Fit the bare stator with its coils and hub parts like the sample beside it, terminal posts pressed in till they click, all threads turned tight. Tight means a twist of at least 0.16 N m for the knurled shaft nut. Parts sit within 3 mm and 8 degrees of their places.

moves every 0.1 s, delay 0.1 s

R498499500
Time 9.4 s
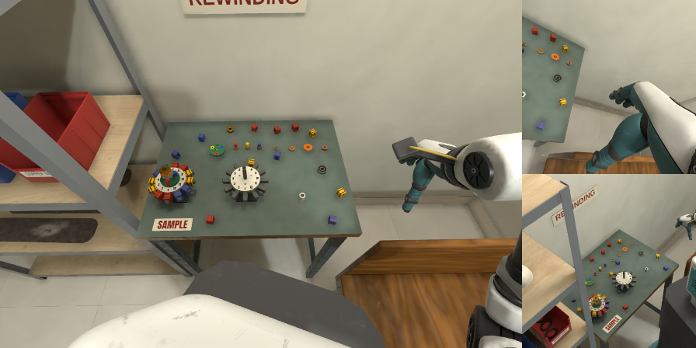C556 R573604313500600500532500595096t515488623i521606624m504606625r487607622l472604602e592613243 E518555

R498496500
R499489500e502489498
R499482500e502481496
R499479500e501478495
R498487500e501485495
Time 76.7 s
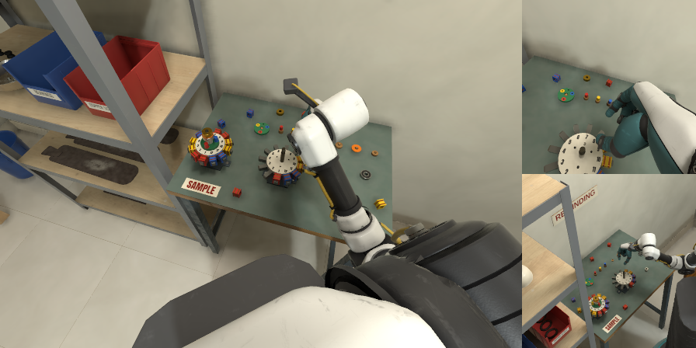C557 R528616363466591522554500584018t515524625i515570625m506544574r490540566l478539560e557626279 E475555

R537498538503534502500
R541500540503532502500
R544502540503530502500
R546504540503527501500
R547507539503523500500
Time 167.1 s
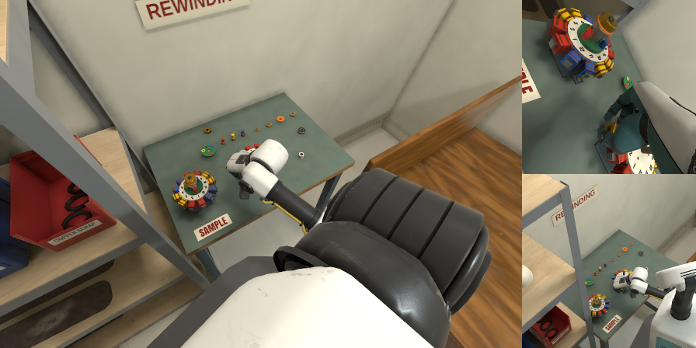C556 R484663355509598515413500549002t516534623i516559624m506544573r490540565l479539559e555627280 E455555

R501499503t501510497i502489497m500500497r500500497l501500497
R502499506t501512496i502488496l501500497
R503498508t500495502i499505502m500500502r500500502l500500502
R505498509t499492503i498509503m500500502r500500502l500500502
R505499509m500500502
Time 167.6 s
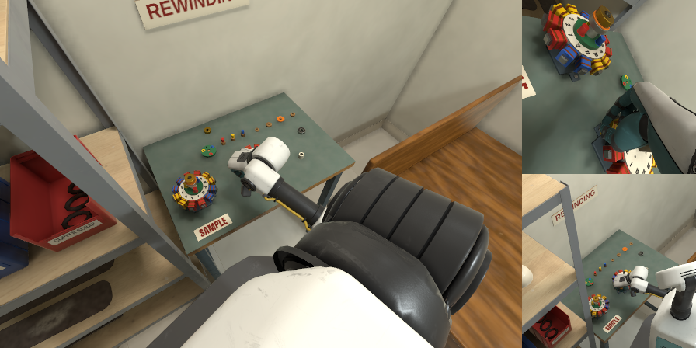C556 R485663358509598515413500549000t516539622i517554624m506543572r490540564l479539558e558625284 E455555

R503499506m500500501r500500501l500500501
Rm500500501
Rt498499500
Ri500501500
R499499500t497499500i500501500
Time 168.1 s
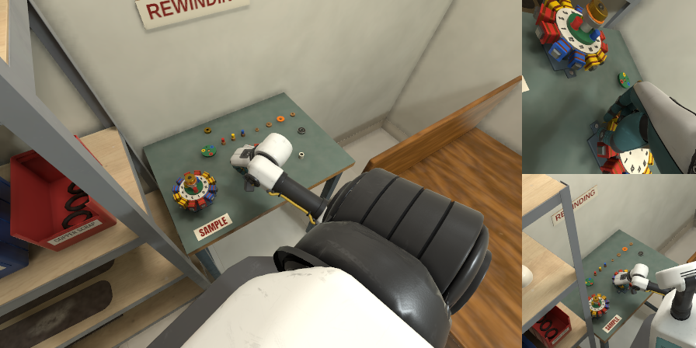C556 R487662360508598515413500549004t517533624i516560625m506544574r490540566l479539559e559624286 E455555

R496498494i500501500
R490497490499502500500t496492500i499508500
R473497498496511503500t498480500i499519500
R457498510492521506500t500473500i499528500
R452498522490527508500t502479500i500521500
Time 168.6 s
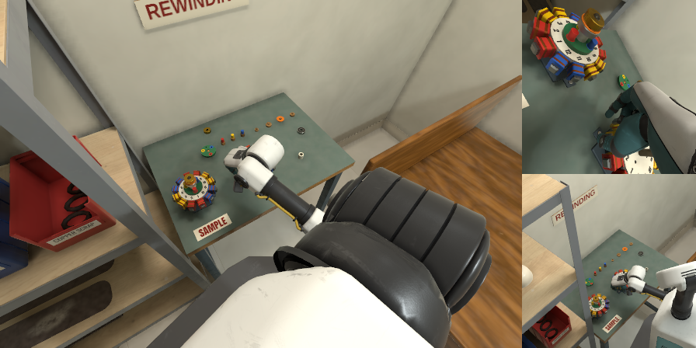C556 R476662360506600508422499562030t513516625i515578626m506544574r490540566l479539559e542630282 E455555

R458499530490528509500
R464500535492529510500
R469500538493530512500i500501500
R473500540494530513500
R476500542496530513500
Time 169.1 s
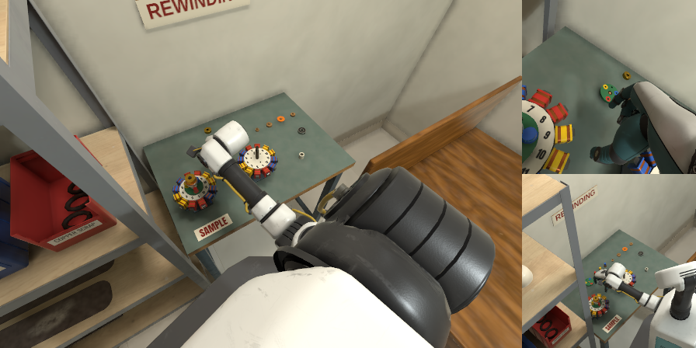C556 R457663378486599494464501593047t515504625i515589626m506544574r490540566l479539559e518629293 E455555

R481503544498530513500
R487507546499529513500
R496514537500521510500
R503517525501512506500
R505512511501506502500
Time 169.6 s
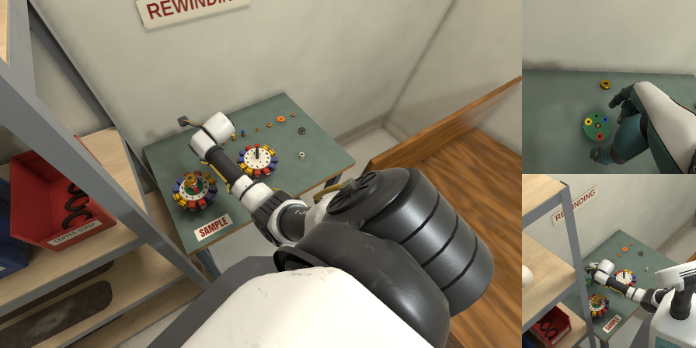C556 R451668398466594500505501600047t515504625i515589626m506544574r490540566l479539559e508622303 E455555

hold
R501499499501500500500
hold
hold
R500498499
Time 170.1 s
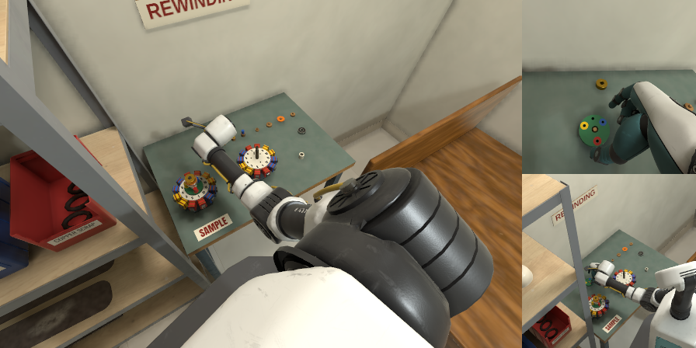C556 R452670399466594502506501600047t515504625i515589626m506544574r490540566l479539559e508622303 E455555

hold
R501497498
R501496498
hold
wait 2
R494507499
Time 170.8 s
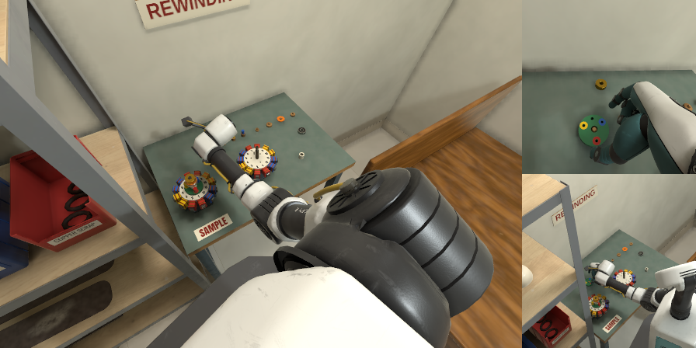C556 R452669399466594502506501600047t515504625i515589626m506544574r490540566l479539559e508622303 E455555

R490515499
R491517498
R495514498
R499509499t500507500i500493500m500500499l500500499
R500505499t500504500i500496500m500500501l501500500
